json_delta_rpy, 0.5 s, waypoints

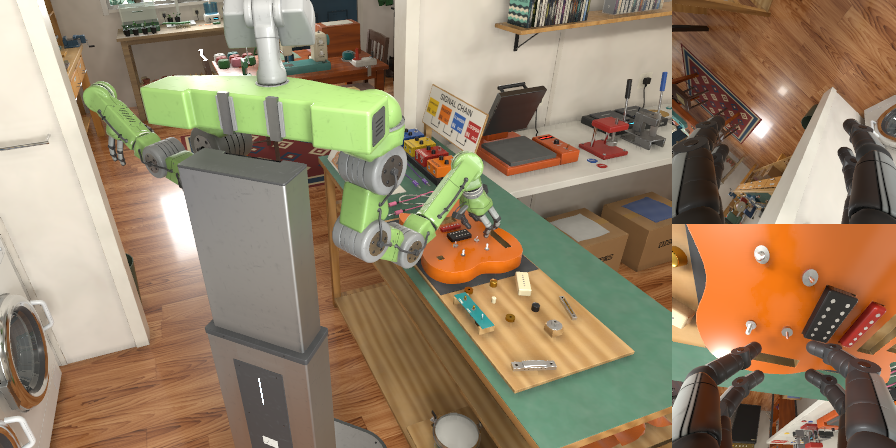R 528 -373 115, 34 -17 -93, 46 89 0, 49, tips 18 -32 147, 18 33 147, -18 32 146, -18 -32 146. L 332 790 306, 49 23 -84, -87 19 -45, 126, tips 18 74 147, 18 -74 147, -18 -74 147, -18 74 147. Base. Camera -853 -570 966, 76 38 -52, 42 -91 -5

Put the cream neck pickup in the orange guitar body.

{"right": {"position": {"x": -79.0, "y": -110.1, "z": -4.4}, "rotation": {"roll": 0.1, "pitch": 2.9, "yaw": 32.3}, "thumb": {"thumb_x": 0.0, "thumb_y": 0.0, "thumb_z": -0.1}, "index": {"index_x": 0.0, "index_y": 0.5, "index_z": -0.1}, "middle": {"middle_x": 0.0, "middle_y": -0.2, "middle_z": -0.1}, "ring": {"ring_x": 0.0, "ring_y": -0.1, "ring_z": -0.1}}, "left": {"position": {"x": 0.6, "y": 0.4, "z": -0.4}}, "base": {"forward": 0.1, "left": 0.1, "turn_left": 0.0}}
